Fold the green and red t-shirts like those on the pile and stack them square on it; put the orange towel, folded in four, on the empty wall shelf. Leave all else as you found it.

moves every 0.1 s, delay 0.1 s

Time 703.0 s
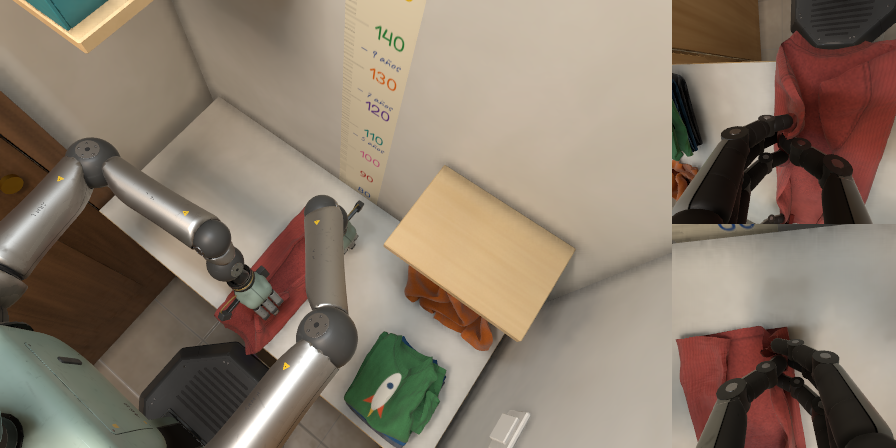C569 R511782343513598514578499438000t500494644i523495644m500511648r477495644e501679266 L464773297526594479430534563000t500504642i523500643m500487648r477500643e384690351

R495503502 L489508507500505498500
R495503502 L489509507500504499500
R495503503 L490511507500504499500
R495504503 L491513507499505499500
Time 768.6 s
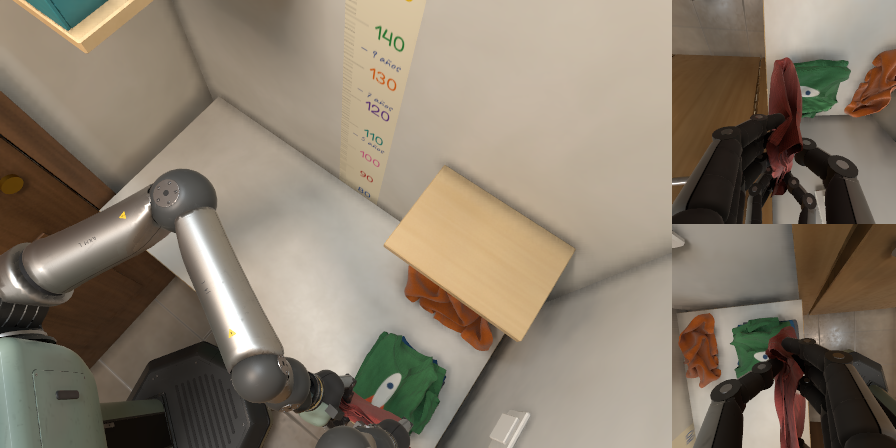C569 R535725222529596494439514422005t500490644i523507645m500513647r477506645e487631162 L510725242539591486560486579005t500510643i523492645m500487647r477492645e446652314

hold
L498499500
hold
hold
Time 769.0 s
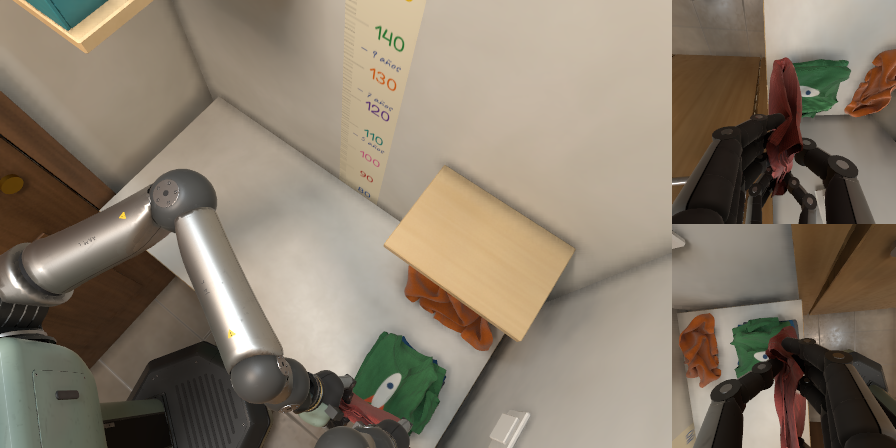C569 R534725222529596494439514422005t500490644i523507645m500513647r477506645e487631162 L510725241539591486560486579005t500510643i523492645m500487647r477492645e446652314

hold
hold
hold
hold
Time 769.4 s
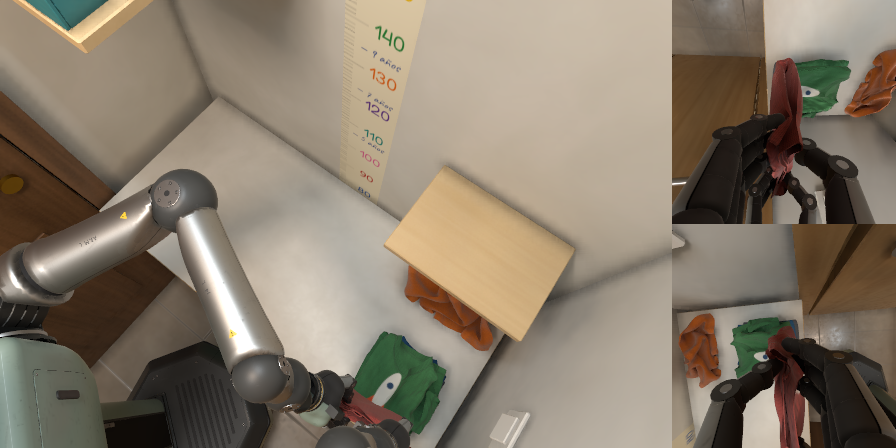C569 R535725222529596494439514422005t500490644i523507645m500513647r477506645e487631162 L510725241539591486560486579005t500510643i523492645m500487647r477492645e446652314

hold
hold
hold
hold
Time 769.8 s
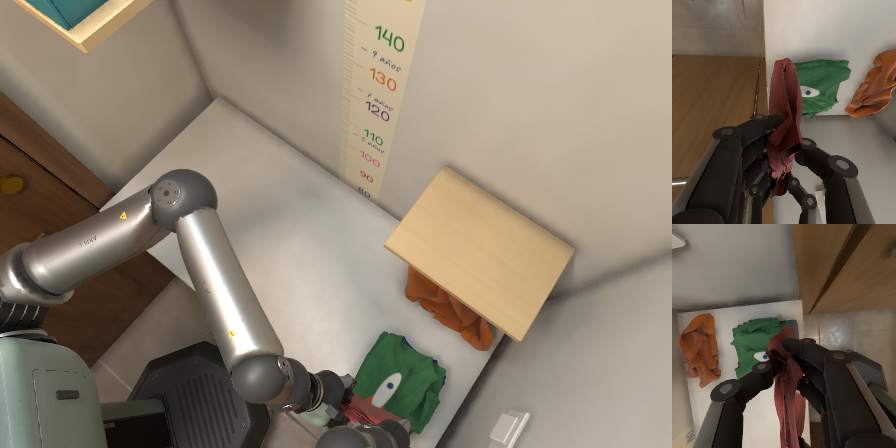C569 R535725222529596494439514422005t500490644i523507645m500513647r477506645e487631162 L510725241539591486560486579005t500510643i523492645m500487647r477492645e446652314

hold
hold
hold
hold
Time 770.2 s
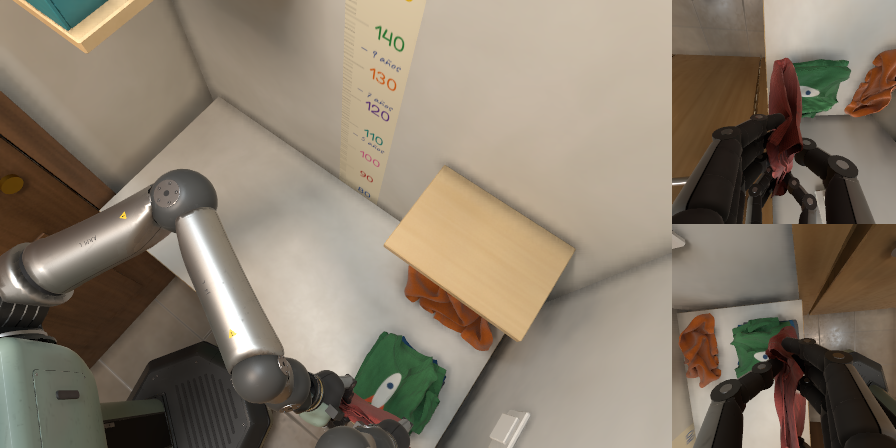C569 R535725222529596494439514422005t500490644i523507645m500513647r477506645e487631162 L510725241539591486560486579005t500510643i523492645m500487647r477492645e446652314

hold
hold
hold
hold
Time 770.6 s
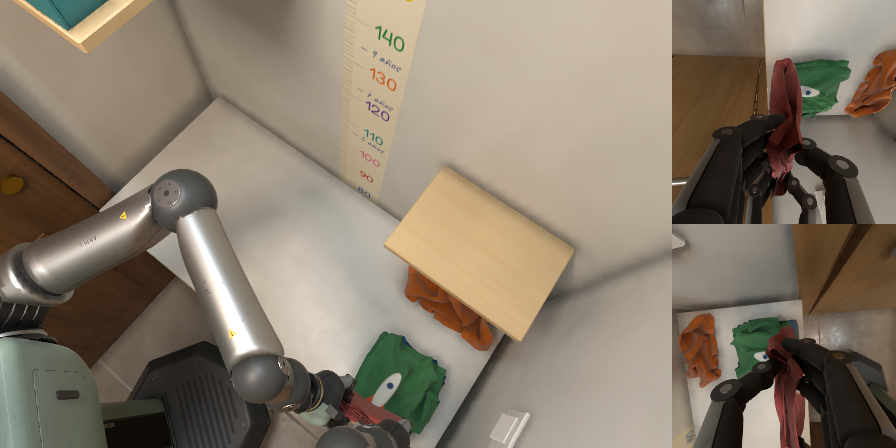C569 R535725222529596494439514422005t500490644i523507645m500513647r477506645e487631162 L510725241539591486560486579005t500510643i523492645m500487647r477492645e446652314

hold
hold
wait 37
R498500496499500500500 L498499497499500501500
R498502491498500501500 L498500493498500501500
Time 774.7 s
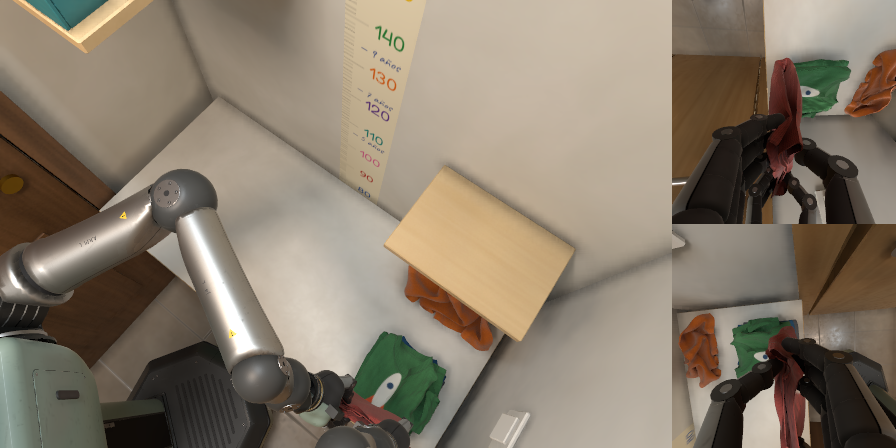C569 R534725222529596494439514422005t500490644i523507645m500513647r477506645e487631162 L510725241539591486560486579005t500510643i523492645m500487647r477492645e446652314

R498504487497500502500 L499503488497501502500
R499506485497501503500 L499505487497501503500
R499508487497501503500 L499507489497501503500
R499509492497501502500t500510496 L499508493496501502500
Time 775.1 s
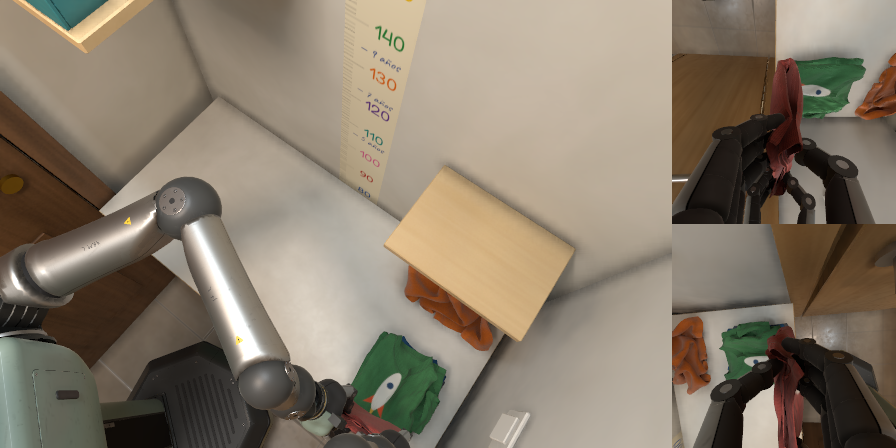C569 R534727216525596490438508422005t500490644i523507645m500513647r477506645e487632161 L510727236535592482561492579004t500510643i523492645m500487647r477492645e448654312

R499512498496500502500 L499511498496501502500
R499515502496500502500 L499514503497500502500
R499515502497501502500 L499514504497500502500
R501511502497501502500 L500511503497501502500
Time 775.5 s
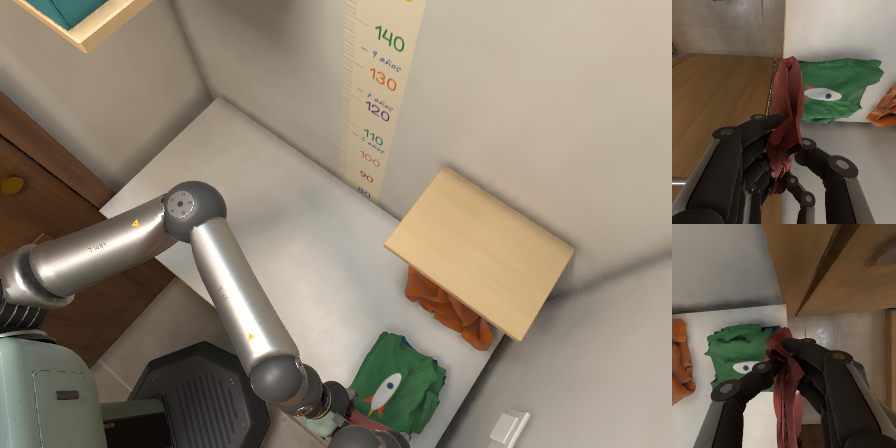C569 R534733215522596485438502422005t500490644i523507645m500513648r477506645e489635164 L511733235532592477562498579004t500510643i523492645m500487647r477492645e448659313

R502507504 L502506504497501502500
R504503508498500501500 L504503508
R507501511498500502500 L507501512498500501500
R509501513498500502500 L508501514498501502500
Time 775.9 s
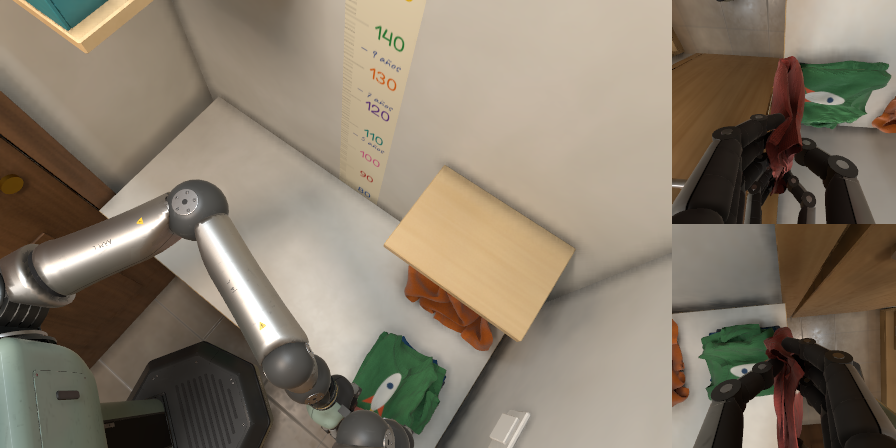C569 R536736217519597482438498422005t500490644i523507645m500513648r477506645e490637170 L513736237529592474563502578004t500510643i523492645m500487647r477492645e448662315

R510501515498501501500 L510501516498501502500
R511501516497501501500 L511501516498501501500
R511501515497500501500 L511501516498500501500
R510502514498500501500 L510501515498500501500
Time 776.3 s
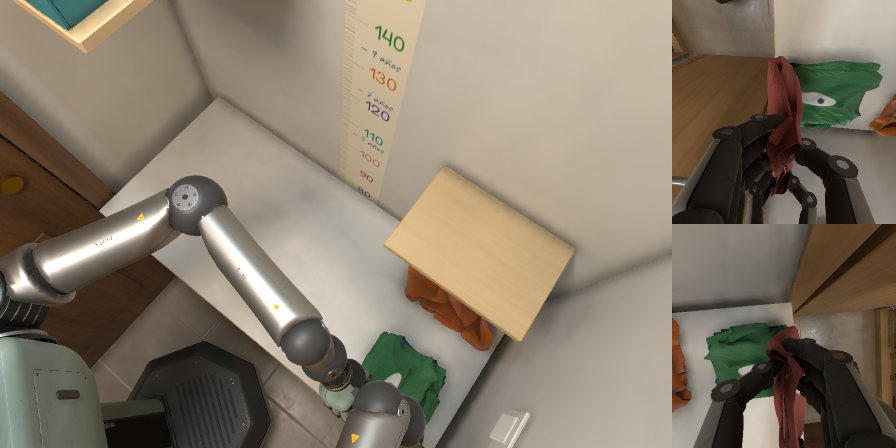C569 R541737224516596478437493423005t500491644i523507645m500513648r477506645e491640181 L518737244526592471563507577004t500510643i523492645m500487647r477492645e447663317

R509503512 L508502513
R508503511499500500500 L508503511499500500500
R507504510 L507504510
R507506511 L507505511
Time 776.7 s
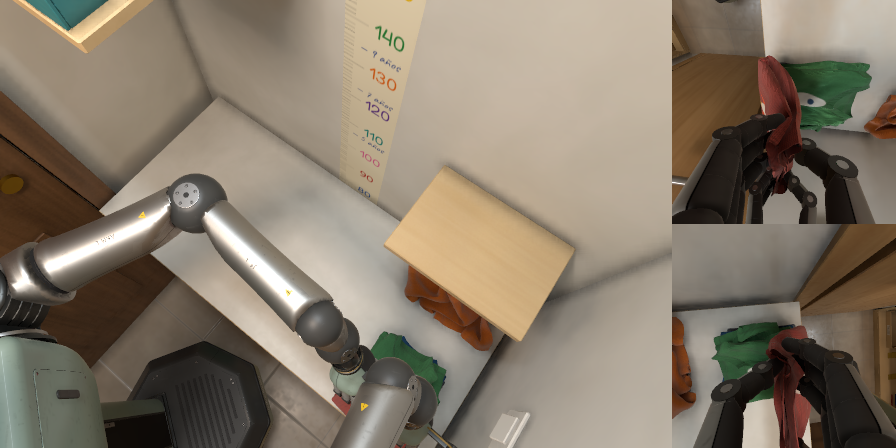C569 R546739229515596477437491423005t500491644i523507645m500513648r477506645e490644191 L522739250525592469563509577004t500510643i523492645m500487647r477492645e447665319

R508507511500500500500 L507506511500500500500
R507507510 L508507511
R507508509499500500500 L507508511499500501500
R507508509 L506508510
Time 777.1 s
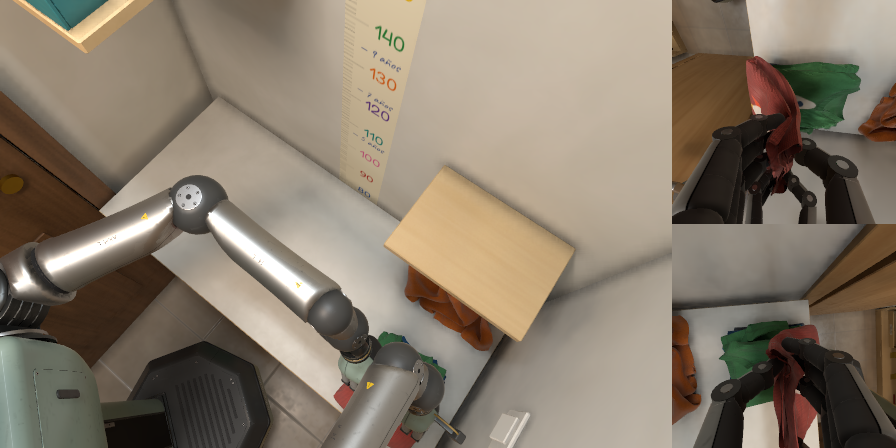C569 R550742234514596476437490423005t500491644i523507645m500513648r477506645e489649199 L526742255525592468563509577004t500510643i523492645m500487647r477492645e447667319

R505507508 L505506508
R503505505 L503504505
R500502502 L501501502
hold
